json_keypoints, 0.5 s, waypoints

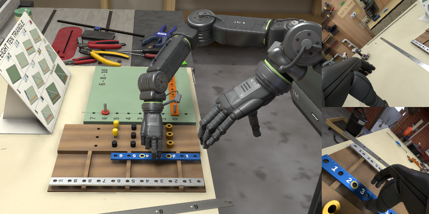R 529 -75 47, 0 2 -100, 15 99 2, 36, tips 13 15 105, 20 63 106, 5 63 105, -8 34 56, -18 32 50. L 471 320 393, 0 0 -100, -100 0 0, 81, tips 13 10 103, 18 -89 104, 3 -90 105, -11 -90 102, -24 -88 86. Base. Camera 710 879 829, -16 -82 -54, -98 17 3
{"right": {"points": [528.4, -78.0, 167.2, 524.6, -103.0, 46.7, 532.9, -48.0, 47.9], "thumb": [12.8, 14.9, 104.7], "index": [19.7, 63.0, 105.7], "middle": [5.2, 63.1, 104.9], "ring": [-7.9, 33.7, 55.7], "little": [-17.6, 32.3, 50.2]}, "left": {"points": [471.4, 319.9, 513.1, 420.9, 319.6, 393.3, 521.5, 319.7, 393.0], "thumb": [12.6, 10.4, 103.3], "index": [17.7, -89.1, 104.2], "middle": [3.4, -89.6, 105.2], "ring": [-10.5, -90.1, 102.1], "little": [-23.7, -87.9, 85.7]}, "base": [0.0, 0.0, 0.000]}

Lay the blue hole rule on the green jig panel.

{"right": {"points": [529.5, -79.6, 149.5, 525.8, -104.4, 28.9, 534.0, -49.6, 30.1], "thumb": [12.9, 15.7, 104.3], "index": [19.7, 63.1, 105.7], "middle": [6.0, 63.5, 105.4], "little": [-17.4, 32.2, 50.2]}, "left": {"points": [471.3, 319.8, 513.1, 420.9, 319.6, 393.2, 521.5, 319.7, 393.1]}, "base": [0.2, -0.1, 0.000]}
